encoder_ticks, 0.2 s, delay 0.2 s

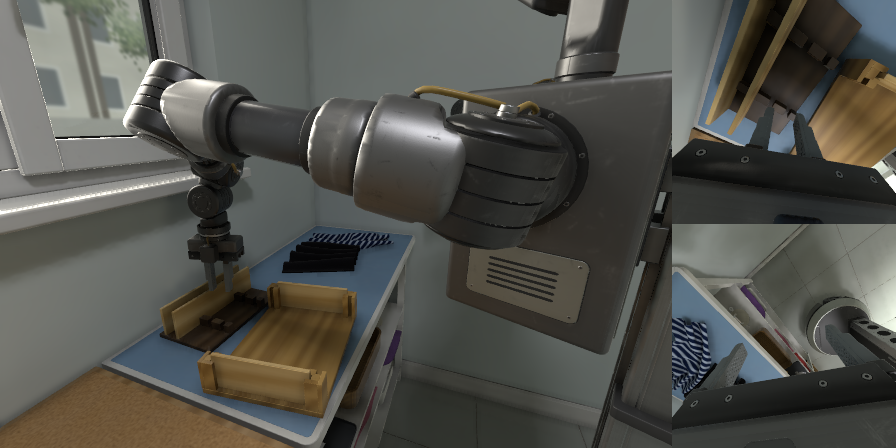R joints 135 64 -132 124 -79 15 55, 399 -437 211, 0 0 -100, -100 0 0, 110. L joints 104 24 -127 76 -63 18 -87, 624 289 111, 3 2 -100, -76 -65 -3, 29. Torso joints 705. Base. Camera -36 549 456, 68 -67 -29, -70 -71 -2
3583,2773,548,3464,1145,2217,2676,110,3237,2323,606,2912,1333,2254,1056,29,705,0,0,2048

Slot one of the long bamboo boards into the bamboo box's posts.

3582,2774,548,3466,1146,2216,2678,110,3179,2215,598,2646,1310,2339,721,29,706,0,0,2048
